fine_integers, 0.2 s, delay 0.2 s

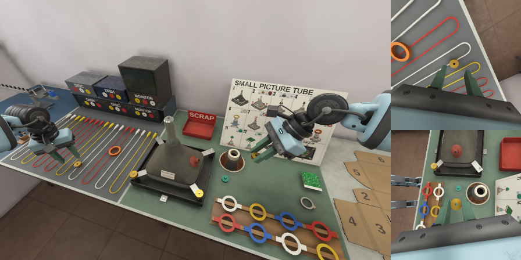R 478 -191 170, 0 53 -85, 100 1 0, 25. L 551 495 59, 0 0 -100, -47 88 0, 42. Base. Head 0 44. Camera 196 -1 553, 72 0 -70, -1 -100 0
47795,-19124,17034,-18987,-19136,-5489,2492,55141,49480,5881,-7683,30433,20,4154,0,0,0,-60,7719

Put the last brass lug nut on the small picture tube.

47803,-19118,17028,-18986,-19133,-5487,1872,55174,48942,1685,-7670,30454,32,4154,-8,-8,0,-62,7714
